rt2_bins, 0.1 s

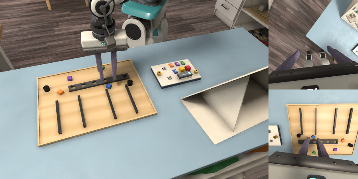R 74 -636 72, 0 0 -100, -83 -57 0, 31. L 441 0 234, 0 0 -100, 0 -100 0, 128. Base. Camera 342 -1037 552, -25 60 -76, 91 41 3

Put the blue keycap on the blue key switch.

0 128 128 123 129 129 130 193 128 128 128 128 128 128 0 128 128 128
